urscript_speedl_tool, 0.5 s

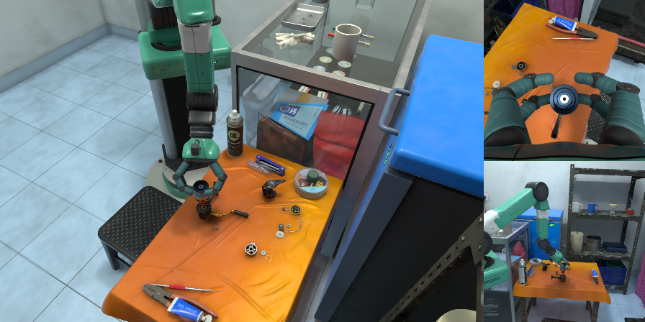R -108 665 511, -4 74 -67, -100 0 5, 27, tips 18 -22 131, 18 22 131, -18 25 131, -18 -25 131. Camera 792, 0 72 69, 100 0 0

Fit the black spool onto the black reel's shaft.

speedl(in_tool([-0.015, -0.005, 0.017, 0.18, 0.00, -0.20]), a=5)
rq_move(200)
set_thumb([0.000, 0.000, 0.000])
set_index([0.000, 0.000, 0.000])
set_middle([0.000, 0.000, -0.002])
set_ring([0.000, 0.000, 0.000])
